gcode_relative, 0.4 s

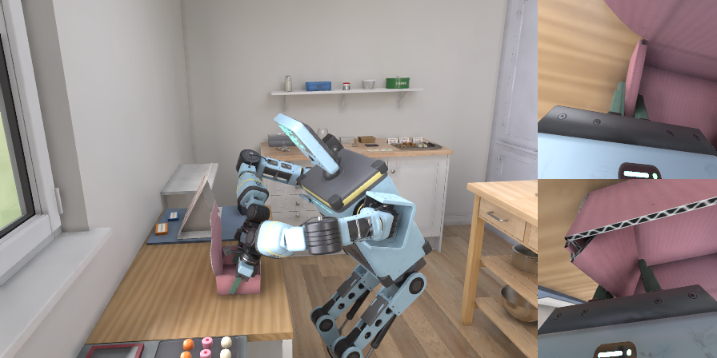R 513 -92 837, 44 -14 -89, 28 96 -1, 39. L 574 112 822, 45 -12 -88, -29 -96 -1, 9. Base. Camera 821 1338 1567, -29 -92 -27, -95 31 -3

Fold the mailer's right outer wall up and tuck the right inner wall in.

T1 G91 G1 X-2.1 Y-9.1 Z-2.3 A-0.3 B-1.2 C-0.1 S14.9
T2 G91 G1 X0.6 Y0.3 Z-0.1 A0.0 B0.0 C0.0 S8.1
